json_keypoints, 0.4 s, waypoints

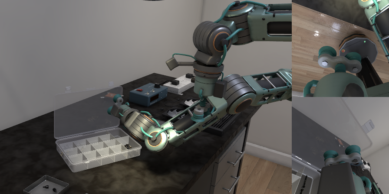R 716 -362 877, 34 -94 5, -41 -10 91, 40. L 560 21 996, 0 -2 -100, -65 -76 1, 40. Camera 873 689 1297, -23 -91 -34, -97 22 7
{"right": {"points": [676.0, -249.4, 871.3, 728.7, -359.2, 850.0, 704.1, -365.2, 904.4]}, "left": {"points": [559.6, 23.3, 1116.2, 540.1, -1.6, 996.6, 579.3, 43.8, 995.8]}}

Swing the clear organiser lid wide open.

{"right": {"points": [672.2, -255.6, 854.4, 716.5, -368.7, 830.9, 708.6, -368.2, 890.4]}, "left": {"points": [559.7, 23.5, 1116.4, 540.2, -1.4, 996.8, 579.4, 44.0, 996.0]}}
